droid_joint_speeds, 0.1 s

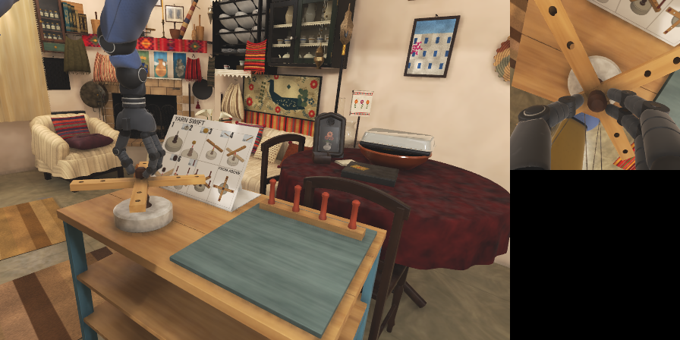R joints 131 -4 -119 114 -46 25 -94, 554 191 163, 1 -1 -100, 52 -85 1, 38, tips 0 -31 177, 15 30 178, -15 30 178. Torso joints 633. Base. Camera 188 -628 446, 69 66 -31, 70 -71 5

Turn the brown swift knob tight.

[0.16, -0.07, -0.16, 0.04, 0.28, 0.03, -1.81, 0.75, 0.000, 0.000, 0.000, 0.000, 0.000, 0.000, 0.000, 0.000, 0.000, -0.001, 0.000, 0.000, 0.00]
